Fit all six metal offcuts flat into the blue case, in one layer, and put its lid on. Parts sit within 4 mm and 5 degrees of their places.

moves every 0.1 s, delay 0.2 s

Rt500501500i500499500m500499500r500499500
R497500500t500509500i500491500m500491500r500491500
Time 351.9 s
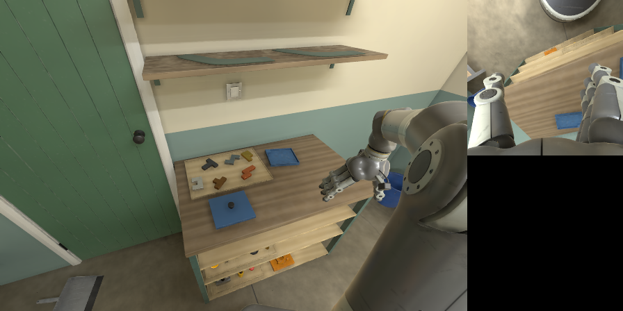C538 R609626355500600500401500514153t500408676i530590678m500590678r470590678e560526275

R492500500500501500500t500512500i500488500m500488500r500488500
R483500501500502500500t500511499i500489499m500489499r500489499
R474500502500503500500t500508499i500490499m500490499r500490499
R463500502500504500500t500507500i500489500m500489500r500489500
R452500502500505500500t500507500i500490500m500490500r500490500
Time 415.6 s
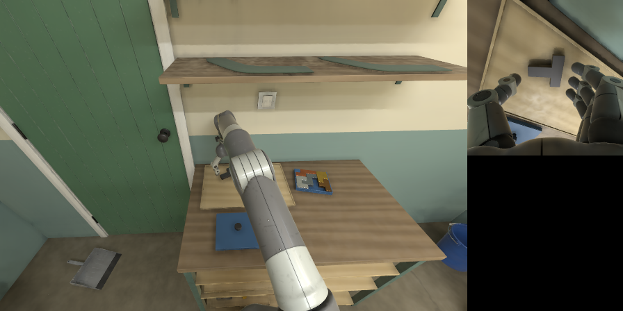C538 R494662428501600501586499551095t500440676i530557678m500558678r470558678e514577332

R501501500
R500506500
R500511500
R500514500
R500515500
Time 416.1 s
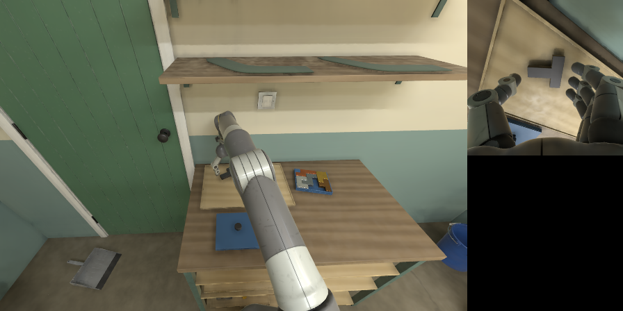C538 R494663428500600501586499551095t500440676i530557678m500558678r470558678e514577332

R500513500
R500511500
R500507500
R500505500
hold
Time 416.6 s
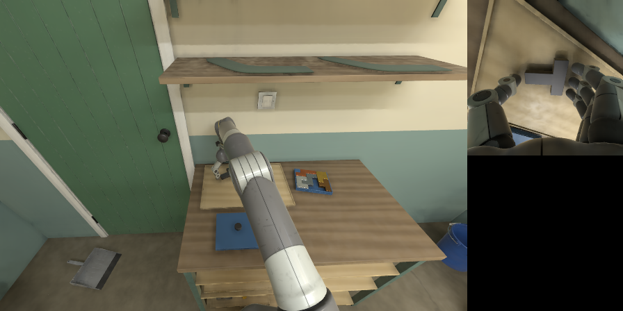C538 R494671429500600501586499551095t500440676i530557678m500558678r470558678e513580333

hold
Rt500505500i500495500m500496500r500496500
R500501500500500501500t500513500i500487500m500489500r500488500
Rm500489500
Rt500511500i500495500m500489500r500488500
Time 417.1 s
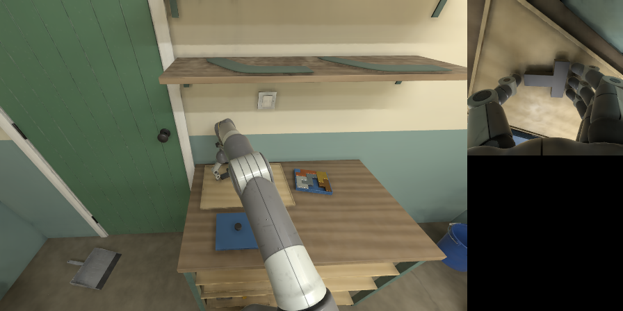C538 R494672429501600501586499551092t500442676i530555678m500556678r470558678e513580333

Rt500503500m500500499r500501500
Rt500515498i500492499m500495499r500497499
Rt500526496i500485499m500489499r500491499
R500501500t500528495i500483498m500486499r500488499
Rt500530494i500480498m500483498r500484499
Rm500482498
Ri500480498
Rm500483498
hold
R500500500
R500495500
R501488500500501500500
R508477499500504500500
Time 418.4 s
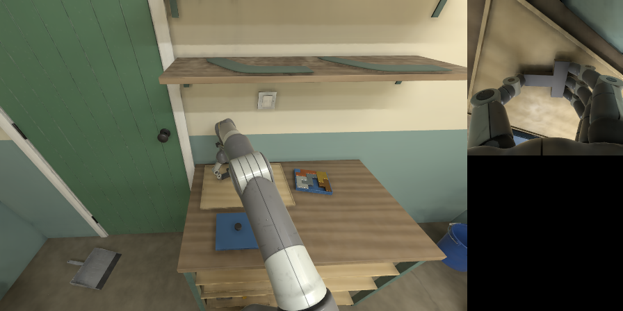C538 R494672428500600501586499551077t500449676i530549678m500550678r470550678e513580333

R517471497500509501500
R533471495500519501500
R548477492500527501500
R557483491500531501500
R560487491500533500500
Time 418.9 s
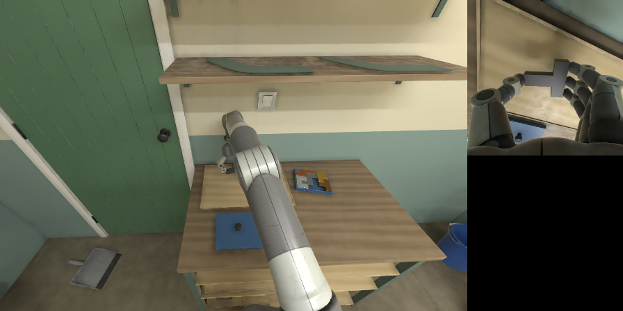C539 R504660427499600501595500531077t500449676i530549678m500550678r470550678e517573331

R559490491500533500500
R559492490500534501500
R560494490500534501500
R561495491500533500500
R560497490500533500500
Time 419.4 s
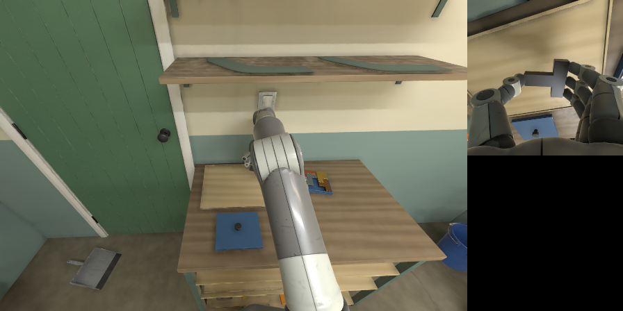C538 R537655422498600502595503468077t500449676i530549678m500550678r470550678e526561326

R560498490500534500500
R560500490500533500500
R560502491500533500500
R559503490501533500500
R559504490501533499500
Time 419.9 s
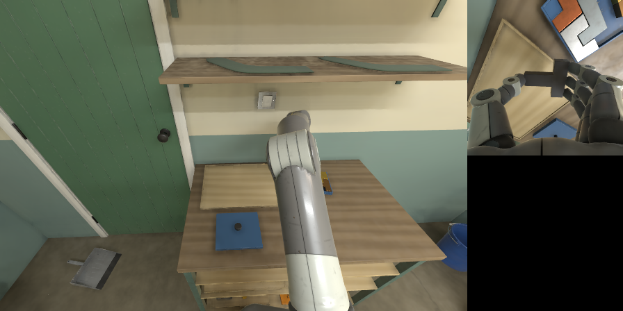C538 R570655417498600504556504418077t500449676i530549678m500550678r470550678e535559326

R558507490501533499500
R555510491501531500500
R546512492501526500500
R535513494500520499500
R520512497500512499500
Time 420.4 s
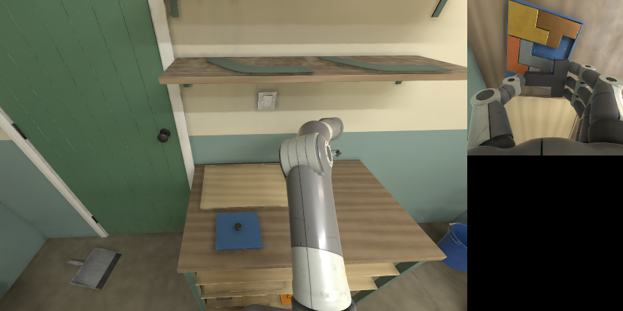C538 R602660412501600506498506400077t500449676i530549678m500550678r470550678e544564330

R509510499500505499500
R504504498
R501500499
hold
R499498500500500500500
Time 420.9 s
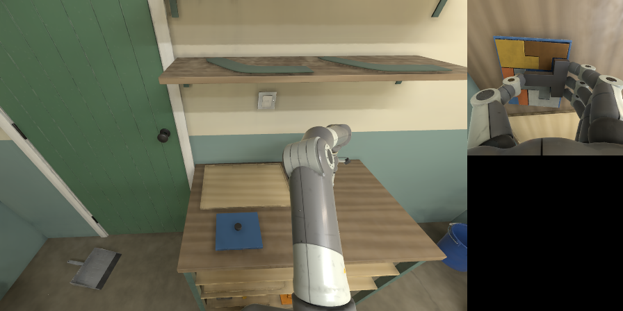C539 R610666410503600505482506402077t500449676i530549678m500550678r470550678e548569333

hold
hold
R500499499501500501500
R500500499
R500501499501500500500
R499503499
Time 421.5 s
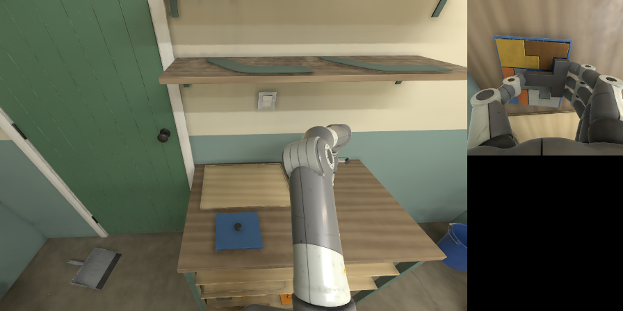C539 R610666410502600506482506402077t500449676i530549678m500550678r470550678e548568333

R499504499
R500503500
R500502500
R500500500500501500500
hold
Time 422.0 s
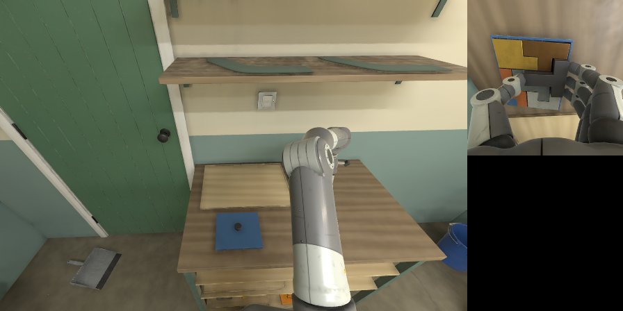C538 R609668410502600507482507402077t500449676i530549678m500550678r470550678e547568333

hold
R500500499t500523496i500485498m500487499r500489499
Rt500508500i500495500m500496500r500496500
Rt500499500i500501500m500501500r500501500
Rt500498500i500502500m500502500r500502500
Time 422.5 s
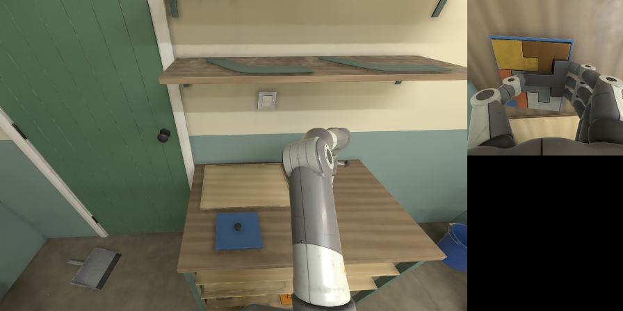C538 R610669410502600507481508402077t500449676i530549678m500550678r470550678e547569333

Rt500497500i500503500m500504500r500504500
Rt500496500i500504500m500505500r500505500
Rt500496500m500503500r500503500
hold
hold
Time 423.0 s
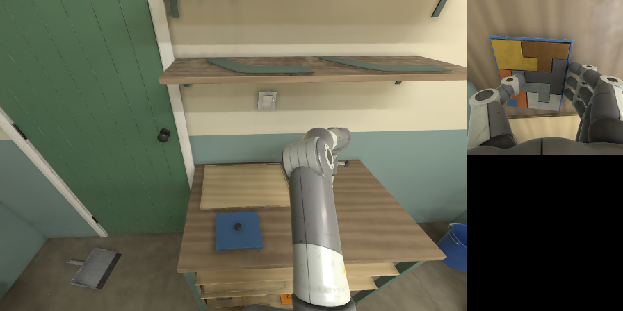C538 R610669410502600507481507402085t500446676i530553678m500554678r470554678e548569333

hold
R500495500
R500488500
R497480499499500501500
R495476497497500501500
R493482496495500501500
R493490496494500502500
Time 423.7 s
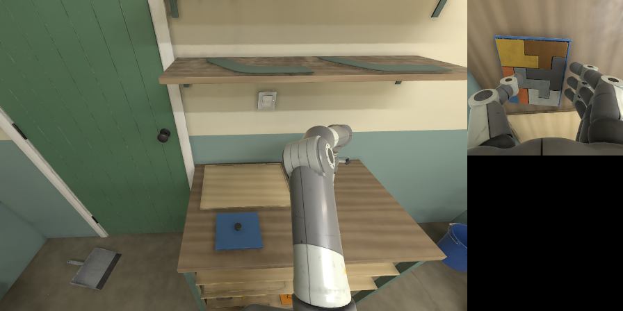C538 R609664410502600507481507402087t500444676i530554678m500554678r470554678e547567332

R495497498
hold
hold
hold
Rt500499500i500501500r500501500
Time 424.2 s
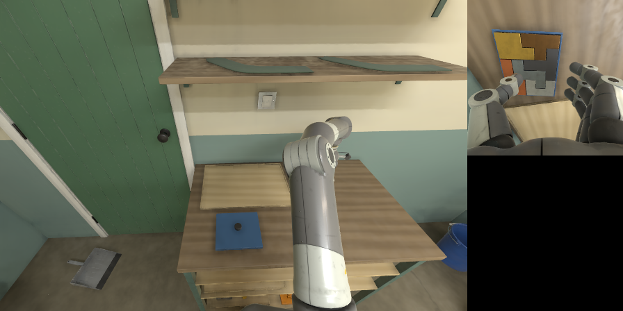C538 R606658408500600500481500402087t500444676i530554678m500554678r470554678e547567332

Rt500494502i500510501m500506501r500510501
Rt500484503i500531499m500517502r500531499
Rt500471502i500551492m500529501r500550492
Rt500472500i500549486m500525500r500549486
Rt500477497i500537483m500521498r500537483
Rt500488497i500521486r500522486
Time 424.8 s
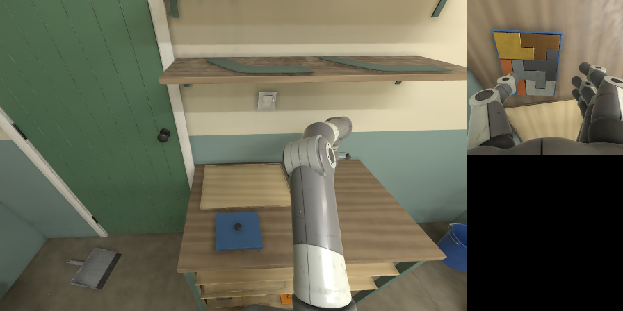C538 R606658408500600500481500402117t500430679i530582678m500570680r470582678e547567332

Ri500513490r500514489
Ri500508493
R500499500t500503500m500495500
R498495498500499500500t500511500m500487500
R493491496500497500500t500511500
